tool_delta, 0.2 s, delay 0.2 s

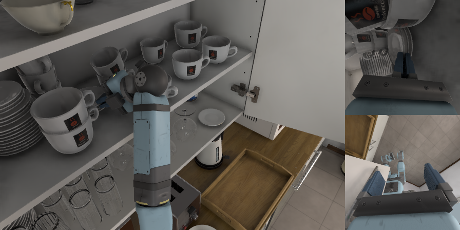R 861 586 679, 0 100 0, 100 0 2, 94. L -198 389 536, -80 51 31, 48 86 -19, 4. Camera 714, -2 64 77, 100 4 0

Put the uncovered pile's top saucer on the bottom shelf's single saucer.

R500499500 L500496496510499499496
